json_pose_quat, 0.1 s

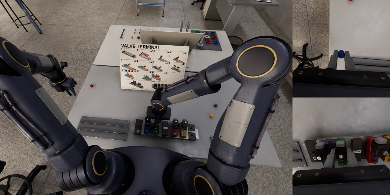R 323 -23 82, -1 0 -100, 0 -100 0, 28. L 422 473 128, 0 0 -100, -1 -100 0, 17. Base. Head 6 57. Camera 43 9 737, 54 5 -84, 10 -100 0
{"right": {"position": [0.323, -0.023, 0.082], "rotation": [0.001, 1.000, 0.000, -0.003], "gripper": 0.028}, "left": {"position": [0.422, 0.473, 0.128], "rotation": [0.001, -1.000, 0.003, 0.002], "gripper": 0.017}, "base": [0.000, 0.000, 0.000], "head": [0.098, 0.990]}

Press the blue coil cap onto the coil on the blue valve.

{"right": {"rotation": [0.002, 1.000, 0.000, -0.003], "gripper": 0.043}, "left": {"rotation": [0.002, -1.000, 0.003, 0.001], "gripper": 0.000}}
